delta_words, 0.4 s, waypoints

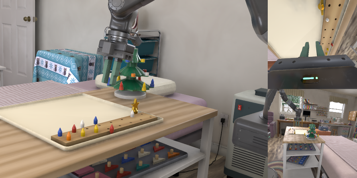R -63 231 1115, -15 97 -19, 78 0 -63, 22. Base. Camera 1158, 1 22 97, 100 -6 0

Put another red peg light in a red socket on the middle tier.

R right 23 down 52 near 147 cw 14 B500500500
